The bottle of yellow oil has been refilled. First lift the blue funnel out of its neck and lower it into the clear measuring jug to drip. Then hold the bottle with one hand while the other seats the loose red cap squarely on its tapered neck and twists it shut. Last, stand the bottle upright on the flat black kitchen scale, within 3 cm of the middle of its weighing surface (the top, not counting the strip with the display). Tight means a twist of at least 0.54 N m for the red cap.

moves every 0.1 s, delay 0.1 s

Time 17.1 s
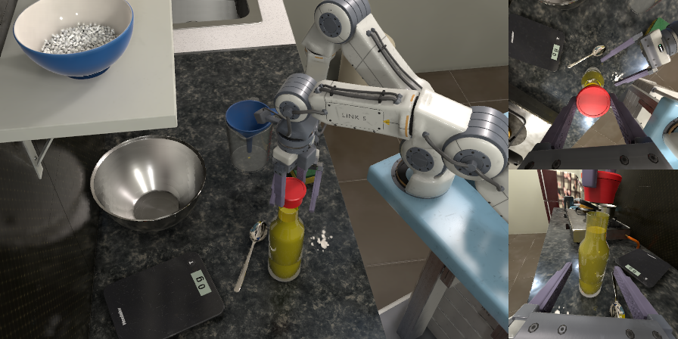C548 R520748442480535408402500522080e544654492 L517717427500600500564500577060e584650396

R499502494 L500501500
R497504487 L500502500
R495509475499500500500 L500504500
R493513466 L500506499
R492516460 L499507499
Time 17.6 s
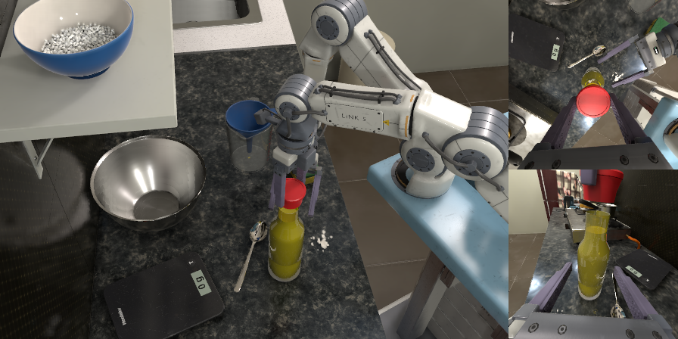C548 R519749438480534408402500522080e542655490 L517718427500600500564500577060e583650396

R491515459 L499508499
R493513466 L500506499
R495509475 L500505500
R497505486
hold
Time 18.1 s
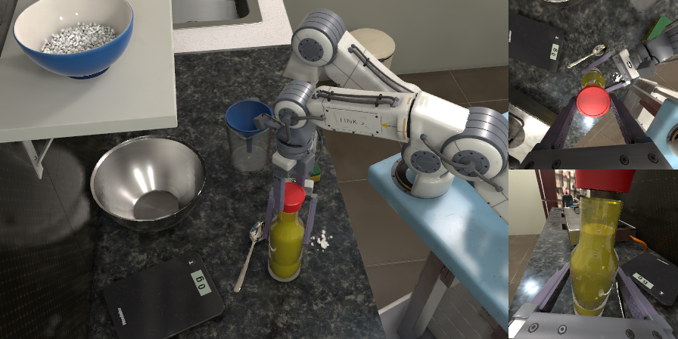C548 R516755423480534408402500522080e531660480 L517720427500600500564500577060e583650396

hold
R500500500500500500460
R500500500500500500460
R500500500500500500490
R500500500500500500490
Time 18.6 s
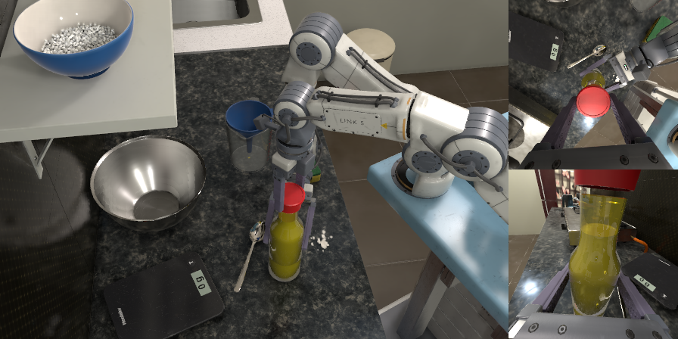C548 R516756421480534408402500522074e530661479 L517721427500600500564500577060e583650396

R500500500500500500490
R500500500500500500490
hold
hold
hold
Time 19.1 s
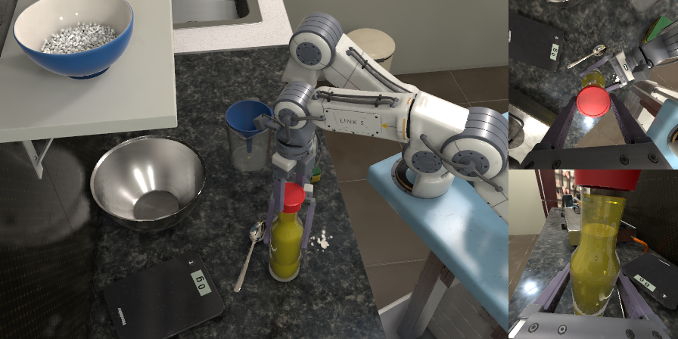C548 R516756421480534408402500522073e530661479 L517721427500600500564500577060e583650396

hold
hold
hold
hold
hold
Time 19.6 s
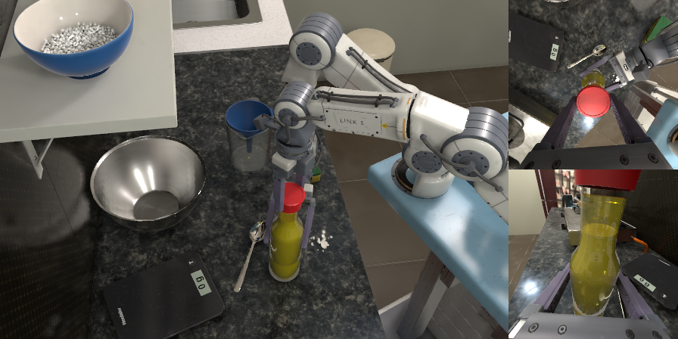C548 R516756421480534408402500522073e530661479 L517721427500600500564500577060e583650396

hold
hold
hold
hold
L500503500
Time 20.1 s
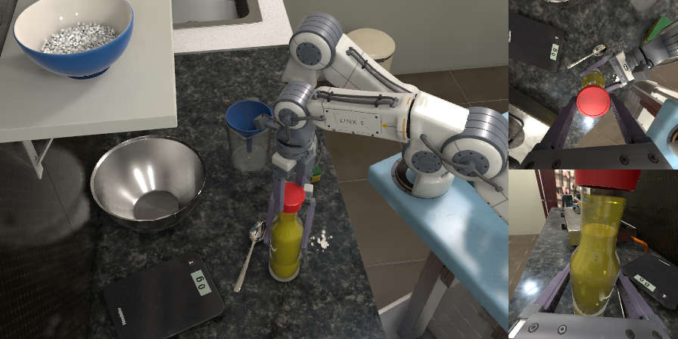C548 R516756421480534408402500522073e530661479 L517721427500600500564500577060e583650396

L500505500
L500508500
L500508500
hold
hold
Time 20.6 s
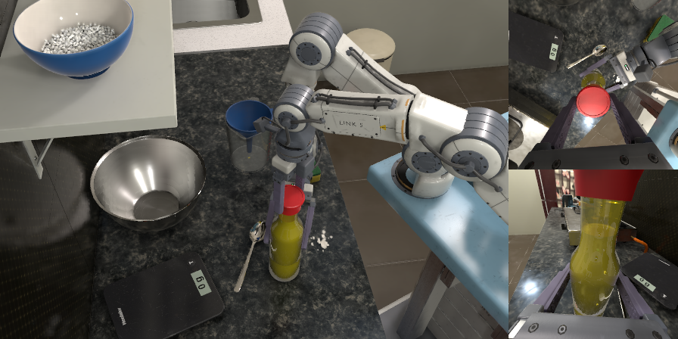C548 R516756421480534408402500522073e530661479 L517723427500600500564500577060e583650396

hold
hold
R500500500500500500504 L500504500500500500504
L500507500
L500509500
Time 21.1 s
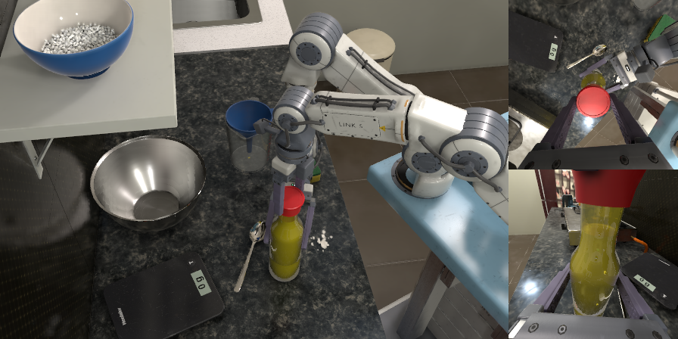C548 R516756421480534408402500522073e530661479 L517724427500600500564500577060e583650396

L500508500500502500500
L500506500500514500500
R500500500501500500504 L500504500500530500500
L500504500500547500500
L500504500500559500500
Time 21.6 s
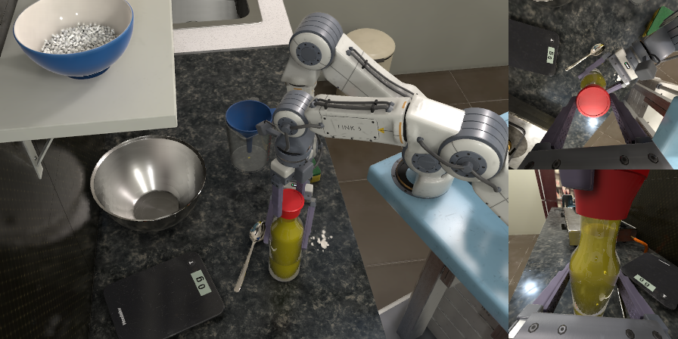C548 R516756421480534408402500522074e530661479 L517726427500600500574500568061e582651396

L500504500500565500500
L500504500500567500500
L500504499500568500500
L500504499500568500500
L500504499500569500500
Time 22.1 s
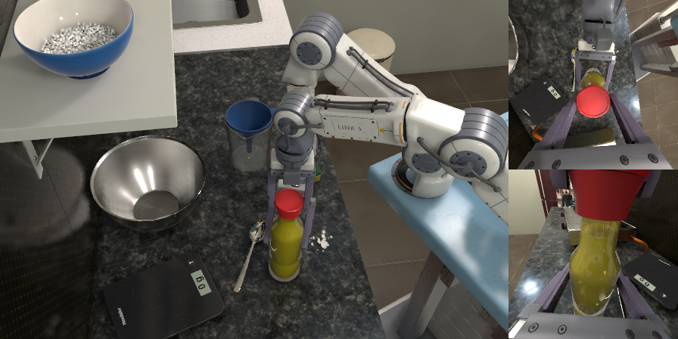C548 R516756421480534408402500522074e530661479 L517726427500600500599500484061e582651396

L500503500500568500500
L500503500500568500500
L500503500500568500500
L500503500500569500500
L499503500500569500500
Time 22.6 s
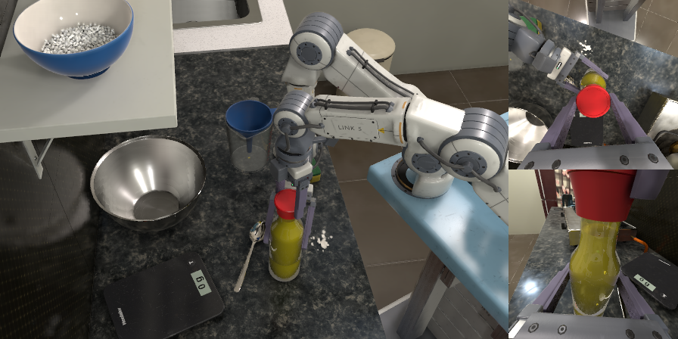C548 R516756421480534408402500522074e530661479 L517726427500600500541500409061e583651396

L499503500500569500500
L500503500500568500500
L500503500500568500500
L500502500500568500500
L500502500500569500500
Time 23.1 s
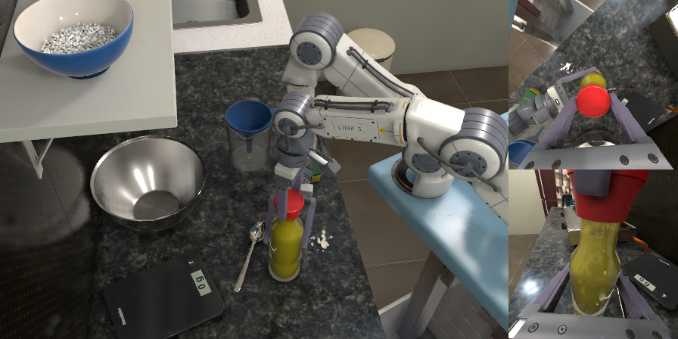C548 R516756421480534408402500522074e530661479 L517726427500600500446500416061e583651396

L500502500500569500500
L500502500500568500500
R500500500500500500500 L500502500500568500500
L500502500500568500500
L500502500500569500500
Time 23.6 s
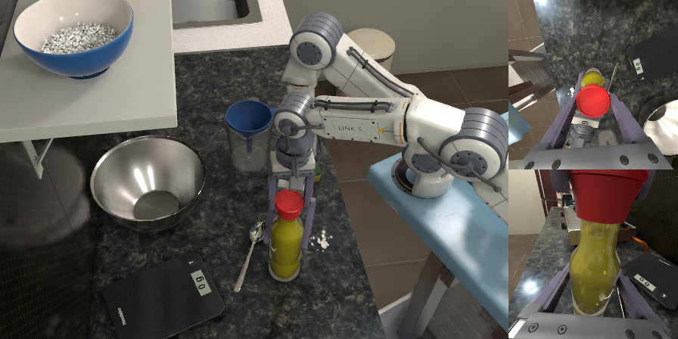C548 R516756421480534408402500522074e531661479 L517726427500600500400500500061e583650396

L500501500500568500500
L500501500500567500500
L500501500500561500500
R501500500500498500504 L501501500500554500504
R501500499 L501501500499539500500
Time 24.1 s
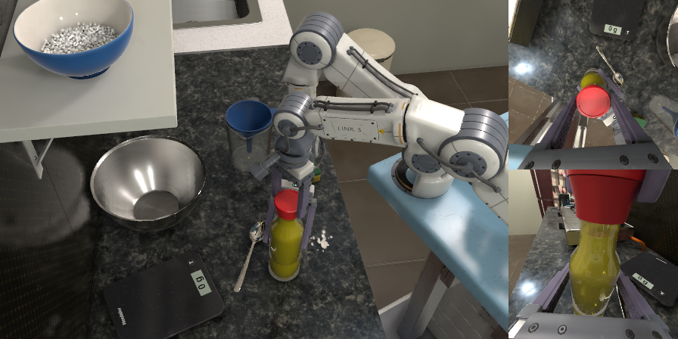C548 R516756421476534409403500526075e531661479 L517727427500600500440500580061e582651396

R500500500500496500504
R500500500500496500504
hold
hold
hold
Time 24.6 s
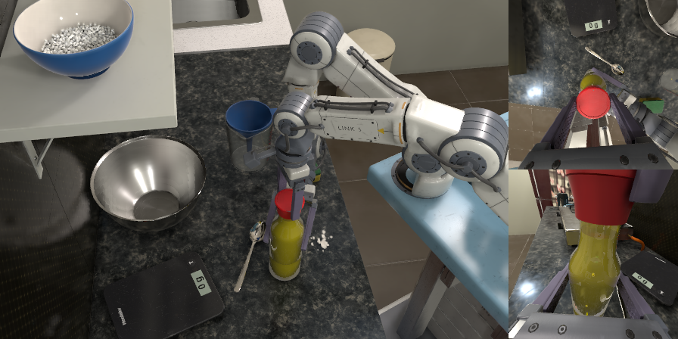C548 R516756421476535409403500526074e531660479 L517727427499600500466499594061e582651396

hold
hold
hold
hold
hold
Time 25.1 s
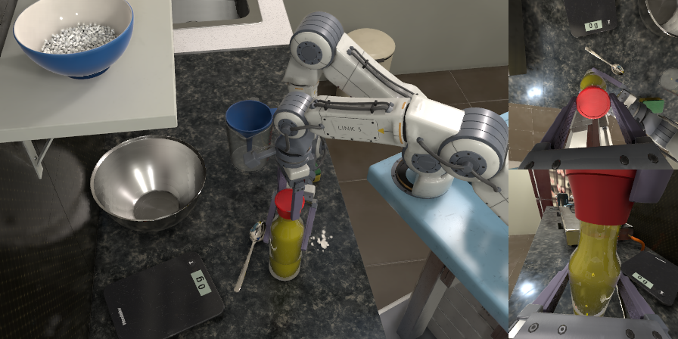C548 R516756421476535409403500526074e531660479 L517727427499600500466499594061e582651396

hold
hold
hold
hold
hold
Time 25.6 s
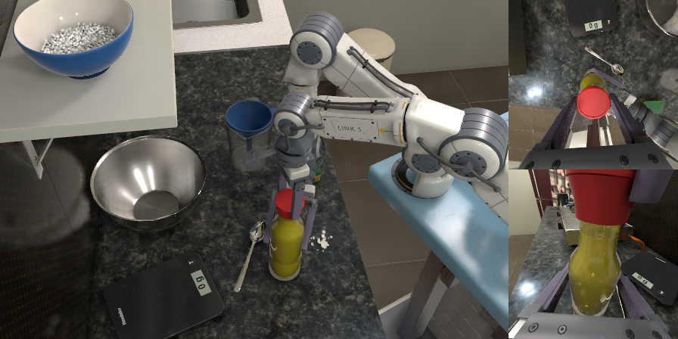C548 R516756421476535409403500526074e531660479 L517727427499600500466499594061e582651396

L502501499500505499513
hold
L501501499
hold
hold
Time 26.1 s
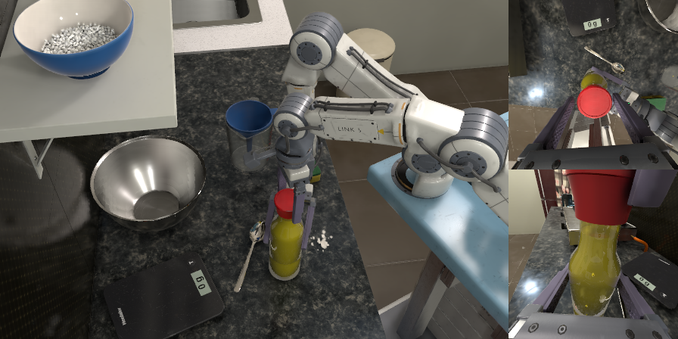C548 R516756421480534408402500522074e531660479 L517727427500600500469500595074e582651396

hold
hold
L500494500
R500499499 L500487500500499500500
R500494499 L500473500500498500500
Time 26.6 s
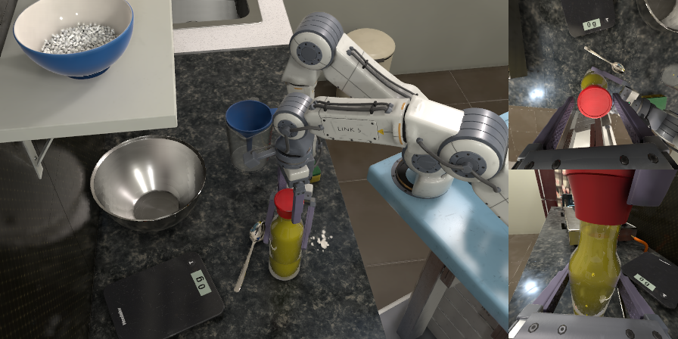C548 R516756421480534408402500522074e531661479 L517727427500600500470500595074e582651396

R499486499 L501462499500497500500
R496472499499501501500 L505451496500496500500
R490462497499502501500 L510447491500495500500
R474463492500506500500 L520454481500493500500
R458472487500510500500 L529465471499492500500
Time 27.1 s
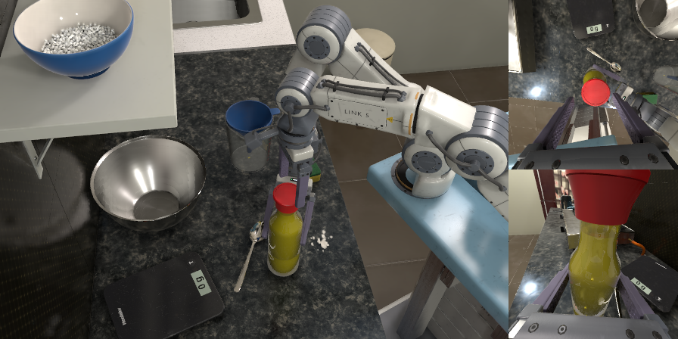C548 R514749421479534409403500523074e535654476 L518711426500600500466500594074e585648395

R444484483500513500500 L536476464499492500500
R438492482499514501500 L539482462500492500500
R435496482499515501500 L539486463500493499500
R435498482500516500500 L536489465500493499500
R435498481500516500500 L527492473500495499500
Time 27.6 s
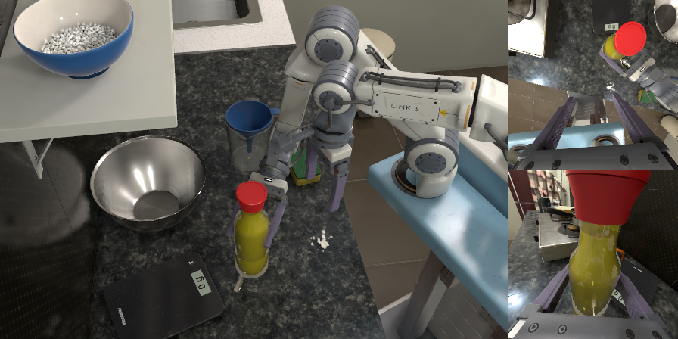C548 R492742414464534413408500539074e535650465 L532699412500600500455500590074e601634385

R435498481500516500500 L519494481500496500500
R435499482500515500500 L511497490
R434499483500515500500
R435498483500515500500
R435498483500516501500
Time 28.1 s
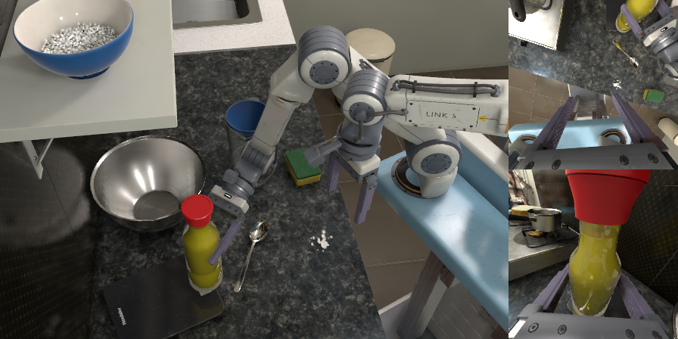C548 R465742406446534423419500558074e530653454 L540697404500600500451499587074e610630380

R439500483500515501500
R445503485500514500500
R459508489500510500500
R474510494500507500500
R488508498
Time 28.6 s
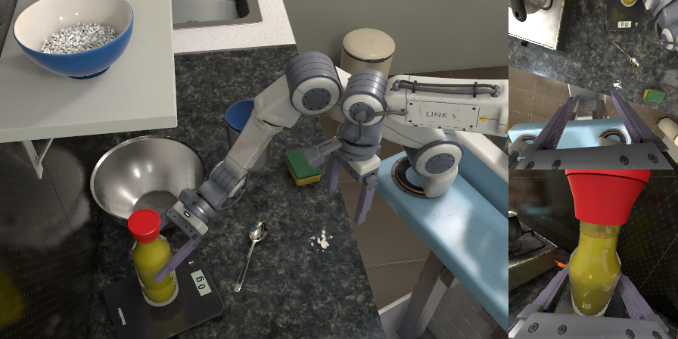C548 R440743399431534436432500573074e525661445 L540697404500600500451500587074e610630380

hold
R499500500
hold
hold
hold
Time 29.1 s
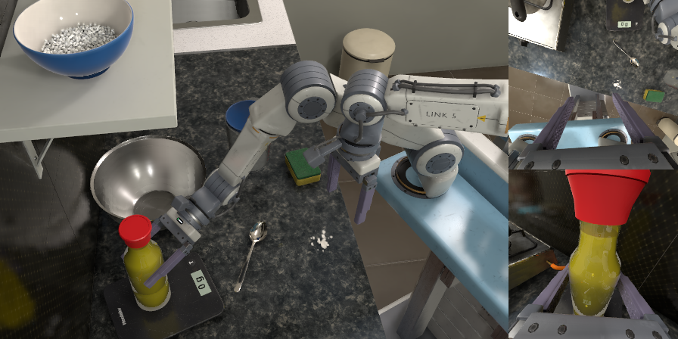C548 R437746399429534438434500575074e524663443 L540697404500600500451500587074e609630380

hold
hold
R500498501
R500497501
hold
